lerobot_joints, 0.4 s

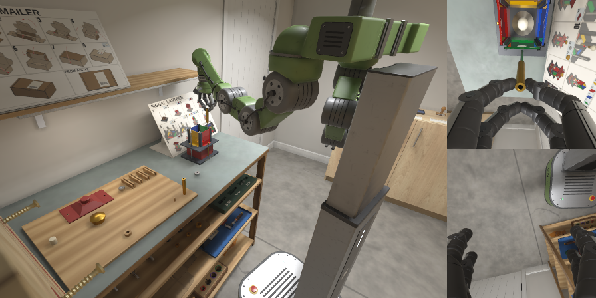R joints 73 -50 80 85 115 153 -47, 164 -463 89, 0 0 -100, 0 100 0, 126, tips 18 -74 147, 18 74 147, -18 74 147, -18 -74 147. L joints -11 44 41 35 129 152 -32, 654 39 251, 4 -21 -98, 97 25 -1, 8, tips 18 10 146, 18 -14 146, -18 -5 145, -18 5 146. Torso joints 756. Base. Camera -272 745 635, 66 -58 -48, -65 -76 3
{"right_j1.pos": 72.7, "right_j2.pos": -50.0, "right_j3.pos": 79.6, "right_j4.pos": 85.3, "right_j5.pos": 115.3, "right_j6.pos": 153.3, "right_j7.pos": -47.5, "right_grip.pos": 100, "right_thumb_x.pos": 18.4, "right_thumb_y.pos": -73.8, "right_thumb_z.pos": 146.7, "right_index_x.pos": 18.4, "right_index_y.pos": 73.7, "right_index_z.pos": 146.7, "right_middle_x.pos": -18.4, "right_middle_y.pos": 73.7, "right_middle_z.pos": 146.7, "right_ring_x.pos": -18.4, "right_ring_y.pos": -73.7, "right_ring_z.pos": 146.7, "left_j1.pos": -10.7, "left_j2.pos": 43.6, "left_j3.pos": 40.5, "left_j4.pos": 35.4, "left_j5.pos": 129.3, "left_j6.pos": 151.6, "left_j7.pos": -32.1, "left_grip.pos": 6, "left_thumb_x.pos": 18.4, "left_thumb_y.pos": 10.0, "left_thumb_z.pos": 146.5, "left_index_x.pos": 18.4, "left_index_y.pos": -13.6, "left_index_z.pos": 146.3, "left_middle_x.pos": -18.4, "left_middle_y.pos": -5.5, "left_middle_z.pos": 145.5, "left_ring_x.pos": -18.4, "left_ring_y.pos": 5.4, "left_ring_z.pos": 145.7, "t1.pos": 756.0, "forward.pos": 0.0, "left.pos": 0.0, "turn_left.pos": 0.0}

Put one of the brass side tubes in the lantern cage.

{"right_j1.pos": 72.7, "right_j2.pos": -50.0, "right_j3.pos": 79.6, "right_j4.pos": 85.3, "right_j5.pos": 115.3, "right_j6.pos": 153.3, "right_j7.pos": -47.5, "right_grip.pos": 100, "right_thumb_x.pos": 18.4, "right_thumb_y.pos": -73.8, "right_thumb_z.pos": 146.7, "right_index_x.pos": 18.4, "right_index_y.pos": 73.6, "right_index_z.pos": 146.7, "right_middle_x.pos": -18.4, "right_middle_y.pos": 73.6, "right_middle_z.pos": 146.7, "right_ring_x.pos": -18.4, "right_ring_y.pos": -73.6, "right_ring_z.pos": 146.7, "left_j1.pos": -10.7, "left_j2.pos": 40.5, "left_j3.pos": 33.9, "left_j4.pos": 41.8, "left_j5.pos": 135.0, "left_j6.pos": 144.3, "left_j7.pos": -26.9, "left_grip.pos": 0, "left_thumb_x.pos": 18.4, "left_thumb_y.pos": -1.5, "left_thumb_z.pos": 141.1, "left_index_x.pos": 18.4, "left_index_y.pos": 3.4, "left_index_z.pos": 139.3, "left_middle_x.pos": -18.4, "left_middle_y.pos": 9.0, "left_middle_z.pos": 138.0, "left_ring_x.pos": -18.4, "left_ring_y.pos": -9.6, "left_ring_z.pos": 138.5, "t1.pos": 756.0, "forward.pos": -0.1, "left.pos": -0.2, "turn_left.pos": 0.0}
